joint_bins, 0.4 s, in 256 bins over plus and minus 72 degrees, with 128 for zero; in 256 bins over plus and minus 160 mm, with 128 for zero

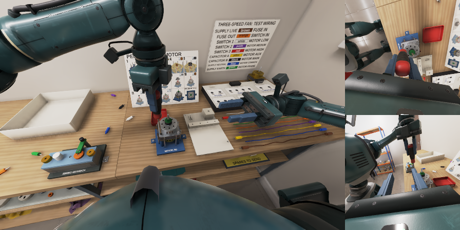R joints 90 92 -106 119 -1 63 -105, 326 -215 240, 0 100 0, 100 0 0, 48. L joints 105 14 -80 98 106 -101 -29, 380 -9 254, 0 0 -100, 90 -44 0, 29. Torso joints 382. Base. Head -10 45. Camera 109 -13 472, 70 -12 -71, -17 -99 0

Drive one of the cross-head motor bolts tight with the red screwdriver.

128 128 128 128 128 128 129 112 128 128 128 127 128 128 39 0 127 128 128 128 128 128
